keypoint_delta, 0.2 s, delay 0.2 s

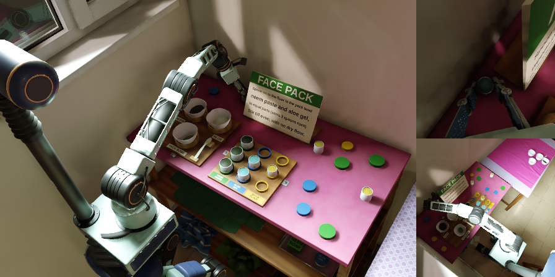R 15 1115 1326, 40 91 8, 19 0 -98, 41. Base. Camera 1146, -10 72 69, 99 13 0

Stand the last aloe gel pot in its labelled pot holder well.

R479441482500500495499500505 B500500500
